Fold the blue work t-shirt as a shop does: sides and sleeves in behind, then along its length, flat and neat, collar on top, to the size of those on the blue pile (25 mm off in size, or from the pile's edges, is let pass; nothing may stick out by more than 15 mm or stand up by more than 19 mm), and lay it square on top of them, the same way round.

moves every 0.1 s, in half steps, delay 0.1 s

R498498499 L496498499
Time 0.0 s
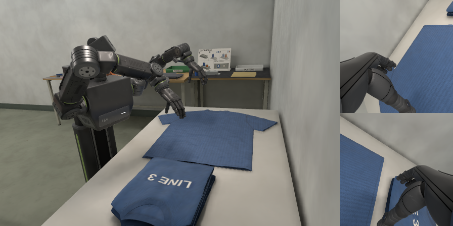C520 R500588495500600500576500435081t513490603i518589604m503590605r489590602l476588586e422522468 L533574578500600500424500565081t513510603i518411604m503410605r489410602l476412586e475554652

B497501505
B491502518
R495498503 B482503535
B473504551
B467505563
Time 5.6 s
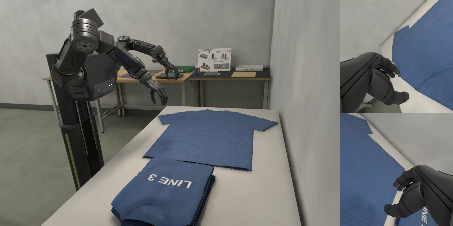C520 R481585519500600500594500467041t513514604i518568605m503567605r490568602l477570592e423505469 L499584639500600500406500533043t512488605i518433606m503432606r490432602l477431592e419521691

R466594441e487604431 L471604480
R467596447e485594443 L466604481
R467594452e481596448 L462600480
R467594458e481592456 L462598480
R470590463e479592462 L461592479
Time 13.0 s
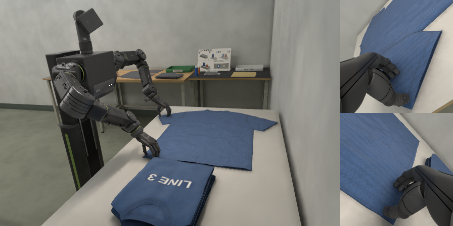C520 R468640500501600500594499467041t513513605i517566605m503566605r490566602l477568592e414555452 L481640629501600500406501533042t512488604i517434605m503434605r490434602l477433592e439546689

R505504497t500504500i500495500m500495500r500495500l500495500 L505504497t500496500i500505500m500505500r500505500l500504500
R505502497t500504500i500495500m500495500r500495500 L505504497t500496500i500505500m500505500r500505500l500504500
R505504497t500505500i500495500m500495500r500495500l500495500 L505504497t500495500i500505500m500505500r500505500l500504500
R505504497t500505500i500495500m500495500r500495500l500495500 L508502496i500505500m500505500r500505500l500504500
R507504498t500505500i500495500m500495500r500495500l500495500 L508502496t500495500i500505500m500505500r500505500l500504500
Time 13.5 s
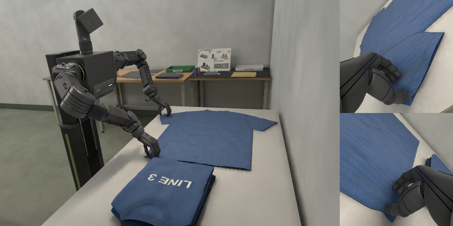C520 R470640499501600500594499467029t513518605i517559605m503559605r490558602l477561592e414555452 L482640628501600500405501533030t512484605i517441605m503441605r490442602l477439592e440546689

R508504496t500506500i500495500m500495500r500495500l500495500 L508504496t501495500i500505500m500505500r500505500l500505500
R508504496t500506500i500495500m500495500r500495500l500495500 L508504496t501495500i500505500m500505500r500505500l500505500
R508504496t500506500i500495500m500495500r500494500l500495500 Lt501494500i500505500m500505500r500505500l500505500
R508504496t500506500i500495500m500495500r500494500l500495500 L507504498t500494500i500505500m500505500r500505500l500505500
Rt500506500i500495500m500495500r500494500l500495500 L507502498t500494500i500505500m500505500r500505500l500506500
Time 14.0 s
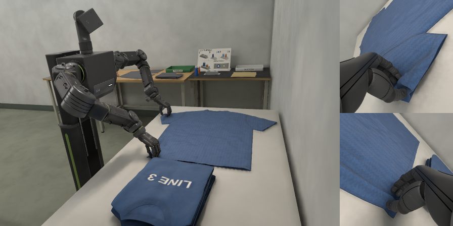C520 R471640499501600500594500467015t513524605i517552605m503552605r490550602l477553592e415555453 L483640628501600500406500533018t512479605i517449605m503448605r490450602l477446592e441547689

R506504496t500507499i500495500m500495500r500494500l500495500 L507504498t500494500i500506500m500505500r500505500l500506500
R506504496t500508499i500494500m500495500r500494500l500495500 L508504496t500493500i500506500m500505500r500506500l500506500
R508504496t500504499i500494500m500494500r500494500l500494500 L508504496t500493500i500506500m500505500r500506500l500506500
Ri500493499m500494500r500495499l500494500 Lt500493500i500506499m500506500r500506500l500506500
Ri500493498m500494499l501495500 L503502499t501491499i500506498m500506500l500505500
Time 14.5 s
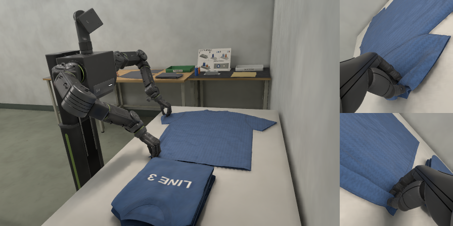C520 R473640498501600500594500467005t513528605i517545606m503545606r489541603l476545592e415554453 L485640627500600500405500533004t512472605i517456606m503455606r489458603l477455592e441547689

Rt500505499i500496499 Lt501494499i500503499
Rt501518495i499493497m500497498 L500504500t502481493i499510496m501504497
Rt503530488i498487494m501494497 Lt504469486i498516492m501507495
Rt505538481i498482491m501492495 Lt505461479i497522489m501510494
Rm501491495
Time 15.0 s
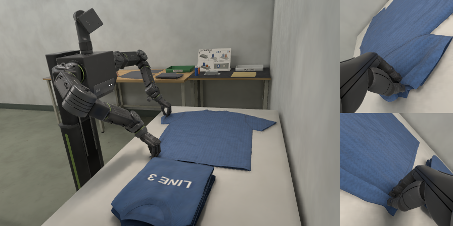C520 R473640498500600500594500467000t513528605i518541605m503541605r489538602l477540592e416554453 L485640627500600500405500533000t512470606i518457606m503458606r489462603l477460592e441547689

Rt505536480i496481490m500490495
hold
Rt505536480
hold
hold
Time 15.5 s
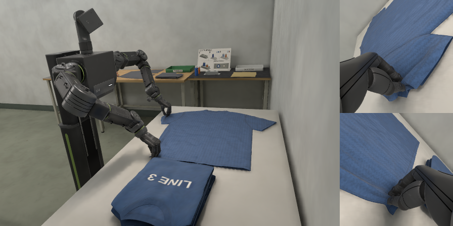C520 R473640498500600500594500467000t513530605i519541605m506541605r489538602l477540592e416554453 L485640627500600500405500533000t513469606i518458605m507458606r490462603l477460592e441547689

R498500499 L499490497500502500500
R498496499500498500500 L501476498
R501490498 L503460497
R501486498 L506450496
R501482498 L508444494
R503482499 L513442494
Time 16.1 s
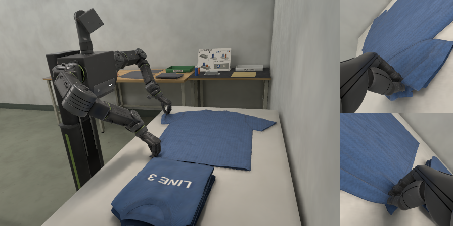C520 R474638498500600500595500467000t513530605i519541605m506541606r489538602l477540592e415554453 L486634627500600500406500533000t513469606i518458605m507458606r490462603l477460592e439545689

R505480497 L520440492499500502500
R508480496 L528438490
R508480496 L536436486
R510480495 L541436484
R512482495 L548438482
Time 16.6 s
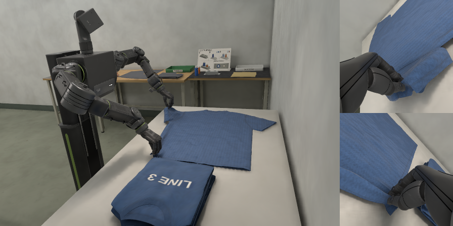C520 R475634498500600500595500467000t513530605i519542605m506541606r489538602l477540592e415551452 L492621625499600500406499533000t513469606i518458605m507458606r490462603l477460592e437541690

R514480494 L555440480
R517482493 L562444476
R517482493 L569448474
R520484492 L574454473
R520486492 L576458472
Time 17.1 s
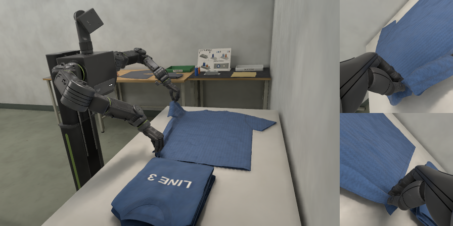C520 R478631496500600500595500468000t513530605i519542605m506541606r489538602l477540592e415549452 L503611621499600500406499533000t513469606i518458605m507458606r490462603l477460592e441543689

R521488492 L579464471
R521490492 L581470469
R520492492 L581478469
R520494492 L579482471
R520494492 L576488472
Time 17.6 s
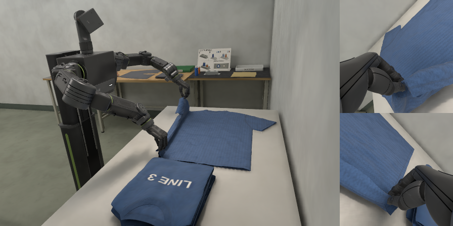C520 R483629495500600500595500467000t513530605i519542605m506541606r489538602l477540592e417547453 L521605614499600500406499534000t513469606i518458606m507458606r490462603l477460592e453549682

R517496493 L572494473e555514459
R517496493 L567498475e551512460
R517498493 L562502476e546514460
R514500494 L557504479
R513500494 L550506482
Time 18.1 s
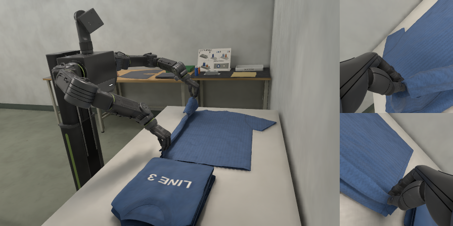C520 R486629494500600500595500467000t513530605i519542605m506541606r489538602l477540592e418547453 L533605610499600500406499534000t513469606i518458606m507458606r490462603l477460592e461551676

L533504488
hold
hold
L499498497
L498498499501500498500
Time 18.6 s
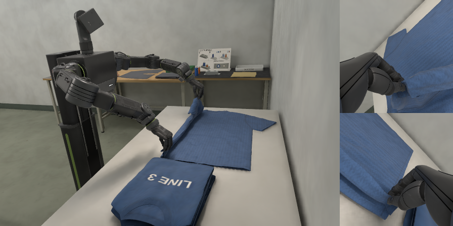C520 R488629493500600500595500467000t513530605i519542605m506541606r489538602l477540592e419547454 L539606608499600500406499533000t513469606i518458606m507458606r490462603l477460592e466554672

hold
hold
L496498499
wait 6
R503496499 L507498498
R507496498499502502500 L516498497
R509496497 L528502492
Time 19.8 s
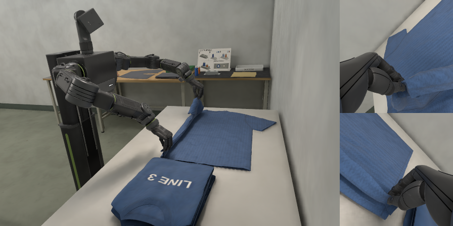C520 R488629493500600500595500467000t513530605i519542605m506541606r489538602l477540592e419547454 L539606608500600500406500533000t513469606i518458606m507458606r490462603l477460592e466554672

R512498495 L535508488
R512502495 L541514484
R512502495 L545518483
R512504495 L548522482
R512506495 L550526482
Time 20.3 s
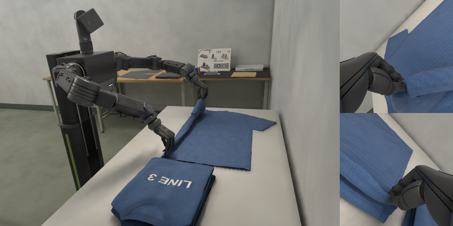C520 R491629492499600500594501467000t513530605i519542605m506541606r489538602l477540592e420546455 L546608606500600500406500533000t513469606i518458606m507458606r490462603l477460592e470556666

R513508494 L550532482
R513508494 L550536482
R512508495 L548540482
R510510495 L543544482
R510510495 L538546485
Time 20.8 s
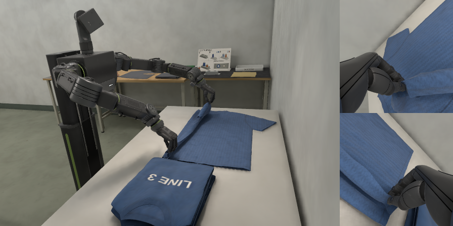C520 R493630491499600500594501467000t513530605i519542605m506541606r489538602l477540592e422547456 L556614602499600500406499534000t513469606i518458606m507458606r490462603l477460592e476560657

R508512496 L536548486
R508512496 L531550489
R505512497 L525550489e515516452
R503510497 L520548492e512518456
R503510499 L514546494e511518459
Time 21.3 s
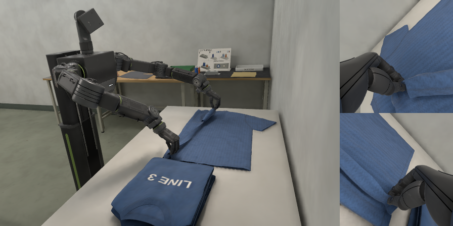C520 R496633490499600500594501467000t513530605i519542605m506541606r489538602l477540592e423549457 L563624600499600500406499533000t513469606i518458606m507458606r490462603l477460592e479564648

R501510498 L509542497
R500510500 L505540497
R500508500 L503534497
R498508499 L501530498
R498504499
